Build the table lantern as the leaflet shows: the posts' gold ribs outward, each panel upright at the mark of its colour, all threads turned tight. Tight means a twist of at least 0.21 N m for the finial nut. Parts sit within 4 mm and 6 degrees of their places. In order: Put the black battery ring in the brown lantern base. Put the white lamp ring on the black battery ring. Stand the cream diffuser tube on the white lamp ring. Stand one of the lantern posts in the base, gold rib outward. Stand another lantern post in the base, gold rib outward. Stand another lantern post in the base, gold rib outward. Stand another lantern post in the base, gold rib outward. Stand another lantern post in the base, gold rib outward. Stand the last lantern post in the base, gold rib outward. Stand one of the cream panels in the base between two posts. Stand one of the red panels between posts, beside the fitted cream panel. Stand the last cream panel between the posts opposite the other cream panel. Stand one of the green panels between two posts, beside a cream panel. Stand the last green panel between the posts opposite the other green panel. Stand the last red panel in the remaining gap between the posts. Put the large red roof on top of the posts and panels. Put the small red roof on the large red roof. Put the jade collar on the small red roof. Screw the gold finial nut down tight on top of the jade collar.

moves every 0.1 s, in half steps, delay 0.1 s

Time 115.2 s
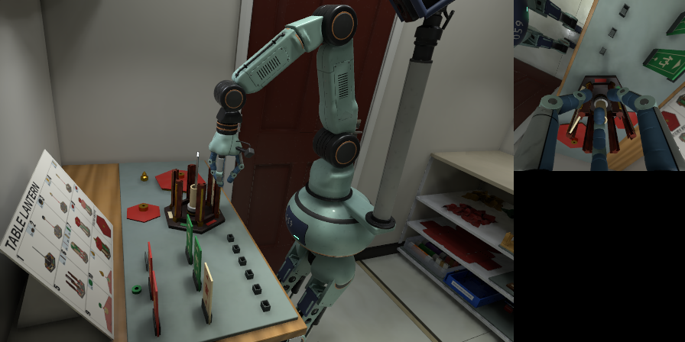C524 R490607470502600501407502464027t500479647i519511647m481511647e553492498

R471512398497498499500
R458512399
R448512403
R447510408
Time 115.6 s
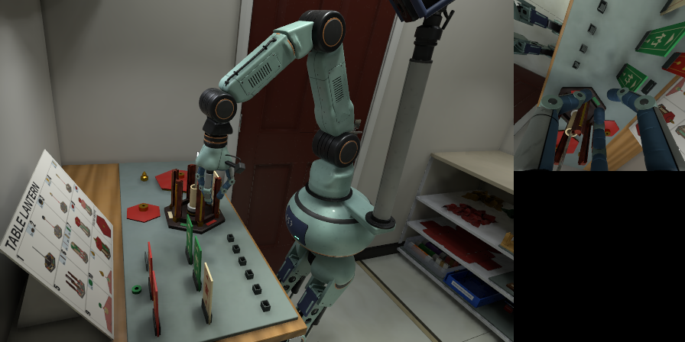C524 R483609447502600501407502463027t500479647i519511647m481511647e544497488

R445510409497500502500
R444512410
R443512408
R443512406499498503500
